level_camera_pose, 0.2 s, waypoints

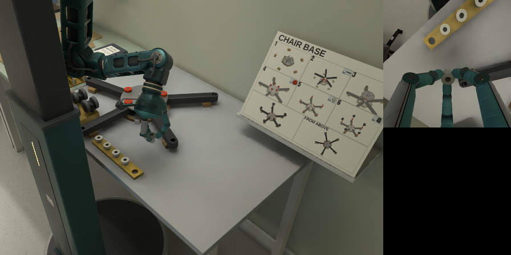R -101 736 899, 0 100 0, 37 0 93, 19, tips 0 -17 151, 17 10 152, -15 9 152. Base. Camera 1640, 2 61 79, 100 -4 0
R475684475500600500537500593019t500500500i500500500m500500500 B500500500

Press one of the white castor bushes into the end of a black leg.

R481684482501600500521499598005t500515492i477487485m522488487
